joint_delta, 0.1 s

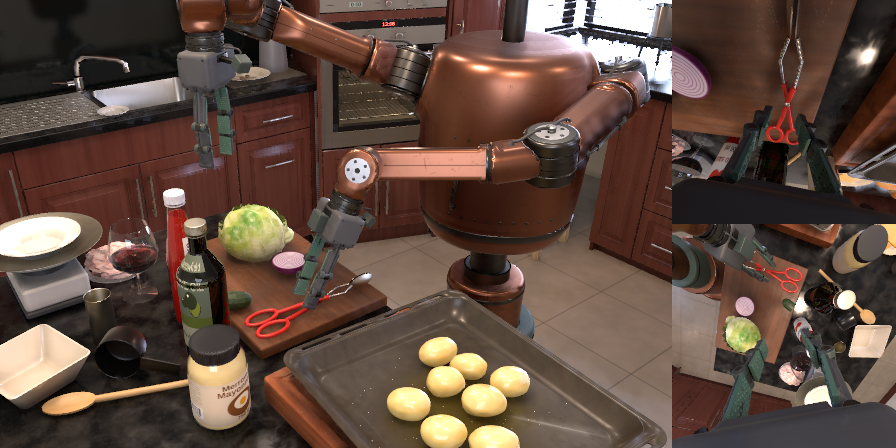R joints 115 94 -96 89 113 -102 119, 514 -552 348, -1 1 -100, 98 -19 -1, 61. L joints 91 -9 -75 65 67 -65 38, 526 -389 67, 23 -36 -90, 83 55 0, 42. Torso joints 459. Camera 1575 -157 766, -88 -15 -46, -16 99 -1

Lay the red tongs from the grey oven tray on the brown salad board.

L517541527576507458528500
